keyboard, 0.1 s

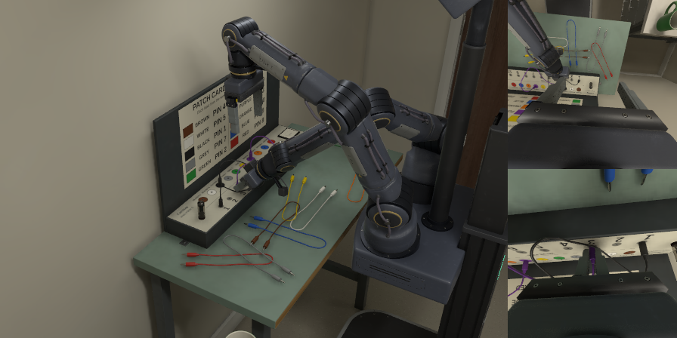R -46 1028 1524, -60 71 37, -52 0 -85, 11. L -18 677 1307, 6 100 -3, -52 1 -85, 100. Base. Camera 1110, 0 53 85, 100 0 0

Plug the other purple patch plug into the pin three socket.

R> z17
